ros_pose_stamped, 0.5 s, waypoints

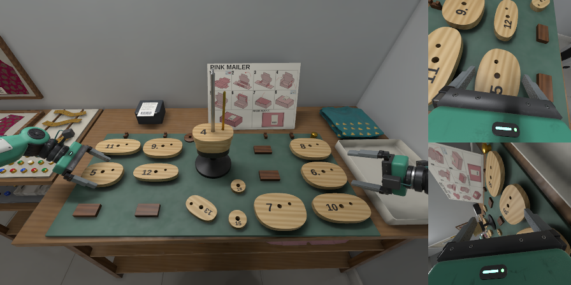R 520 -455 909, 62 61 -49, -34 -36 -87, 110. L 554 414 848, 0 -71 -71, -100 -4 4, 110. Base. Head 0 44. Camera 136 0 1397, 72 0 -69, 0 -100 0
right_pose: {position: {x: 0.5195, y: -0.4550, z: 0.9091}, orientation: {x: -0.800, y: 0.328, z: -0.195, w: 0.463}}
right_gripper: {position: 0.1100}
left_pose: {position: {x: 0.5536, y: 0.4139, z: 0.8478}, orientation: {x: 0.671, y: -0.635, z: 0.262, w: 0.279}}
left_gripper: {position: 0.1096}
base: {forward: 0.0000, left: 0.0000, turn_left: 0.000}
head: {pan: 0.003, tilt: 0.766}

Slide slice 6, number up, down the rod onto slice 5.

right_pose: {position: {x: 0.5194, y: -0.4551, z: 0.9090}, orientation: {x: -0.799, y: 0.328, z: -0.195, w: 0.464}}
left_pose: {position: {x: 0.5538, y: 0.4139, z: 0.8396}, orientation: {x: 0.672, y: -0.634, z: 0.262, w: 0.278}}
left_gripper: {position: 0.0696}
head: {pan: 0.006, tilt: 0.767}
